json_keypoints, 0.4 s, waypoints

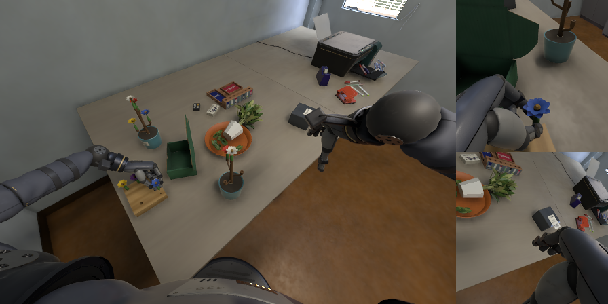R 440 -192 328, 0 0 -100, 100 0 0, 96, tips 15 -12 123, 21 106 124, 4 106 125, -13 107 122, -28 104 102. L 398 318 76, -43 -42 -80, -70 71 0, 0, tips 14 -38 124, 16 -58 125, 6 -44 65, -10 -41 58, -22 -40 53. Base. Camera 125 9 682, 61 7 -79, 12 -99 0
{"right": {"points": [440.6, -191.6, 448.3, 382.5, -191.6, 328.4, 498.5, -191.7, 328.2], "thumb": [14.9, -12.0, 123.1], "index": [21.1, 105.6, 124.2], "middle": [3.9, 106.3, 125.3], "ring": [-12.5, 106.7, 121.6], "little": [-28.1, 104.4, 102.2]}, "left": {"points": [448.8, 368.8, 171.8, 390.6, 325.3, 75.8, 404.6, 311.1, 75.8], "thumb": [14.2, -38.2, 124.0], "index": [15.9, -57.7, 124.8], "middle": [6.4, -43.6, 65.5], "ring": [-9.9, -40.6, 57.9], "little": [-21.6, -40.4, 52.7]}, "base": [0.0, 0.0, 0.000]}

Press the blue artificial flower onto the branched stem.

{"right": {"points": [440.6, -191.7, 448.3, 382.5, -191.7, 328.4, 498.5, -191.8, 328.2]}, "left": {"points": [474.2, 349.7, 258.9, 416.0, 306.8, 162.7, 429.9, 292.4, 162.7], "thumb": [16.3, -52.4, 119.0], "index": [17.6, -45.9, 120.8], "middle": [6.3, -44.6, 62.9], "ring": [-9.9, -41.6, 56.2], "little": [-21.4, -40.9, 51.5]}, "base": [0.2, 0.0, 0.000]}
